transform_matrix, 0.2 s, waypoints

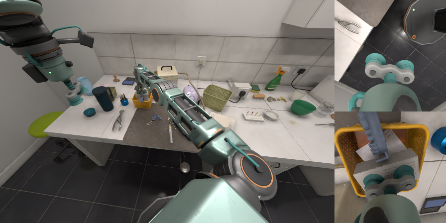R 790 -331 100, 19 -1 -98, 50 86 9, 0. L 461 -11 416, -1 -7 -100, -92 38 -2, 40. Camera 115 -50 605, 56 -44 -71, -62 -79 0
right matrix: -0.845 0.500 0.192 0.790 0.508 0.861 -0.005 -0.331 -0.168 0.093 -0.981 0.100; gripper: 0.000
left matrix: -0.383 -0.924 -0.014 0.461 -0.921 0.383 -0.074 -0.011 0.073 -0.016 -0.997 0.416; gripper: 0.040

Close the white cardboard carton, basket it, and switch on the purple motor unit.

right matrix: -0.843 0.501 0.199 0.789 0.510 0.860 -0.004 -0.330 -0.173 0.098 -0.980 0.081
left matrix: -0.383 -0.924 -0.013 0.460 -0.921 0.382 -0.074 -0.011 0.073 -0.016 -0.997 0.417
